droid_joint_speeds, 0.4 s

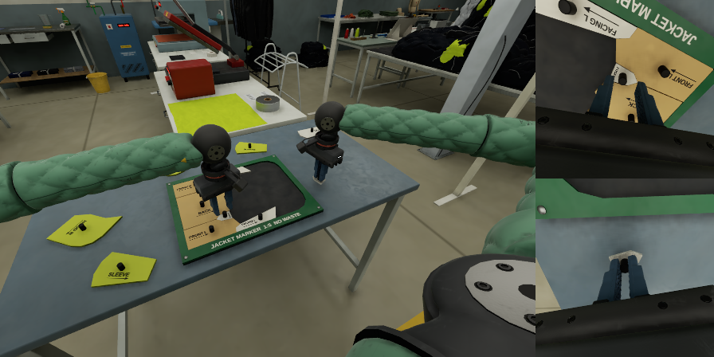R joints 62 84 -67 122 84 -87 121, 585 -502 39, 1 0 -100, 99 13 1, 11. L joints 84 15 -89 110 -97 91 -77, 599 -163 46, 0 0 -100, -14 99 0, 30. Torso joints 586. Base. Camera 136 -49 530, 67 -38 -63, -49 -87 0

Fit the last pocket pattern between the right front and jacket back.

[0.18, -0.32, -0.01, -0.02, 0.02, -0.24, -0.28, 1.00, 0.04, 0.29, 0.06, 0.25, 0.07, 0.04, -0.04, 0.72, -0.005, 0.000, 0.000, 0.000]
